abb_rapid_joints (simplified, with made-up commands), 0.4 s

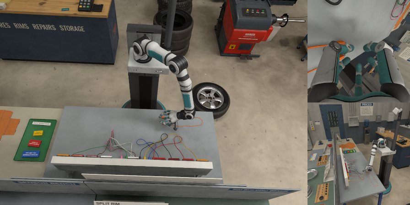R joints -44 70 87 151 -70 21, 417 189 930, -13 -76 -64, -67 -41 62, 49, tips 0 -33 146, 31 -10 146, 19 26 147, -19 26 146, -31 -10 147. Torso joints 895. Base. Camera 1218 92 2393, -55 1 -84, -4 100 4
MoveAbsJ [-44.0,69.6,87.1,151.1,-69.8,21.5], v10, fine, tool0;
g_MoveTo 49.5;
Set_thumb [0.0,-32.9,146.4];
Set_index [31.1,-10.5,146.4];
Set_middle [19.4,26.2,146.5];
Set_ring [-19.3,26.4,146.3];
Set_little [-31.4,-9.9,146.5];
Set_torso [894.7];
Set_base [0.0,0.0,0.0];

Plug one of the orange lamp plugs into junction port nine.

MoveAbsJ [-43.8,69.4,87.4,151.0,-69.5,21.5], v150, fine, tool0;
Set_thumb [0.0,-32.8,146.4];
Set_index [30.5,-10.5,146.7];
Set_middle [19.6,26.5,146.6];
Set_ring [-19.0,26.3,146.1];
Set_little [-30.7,-9.2,146.8];
Set_base [-5.9,43.0,0.0];
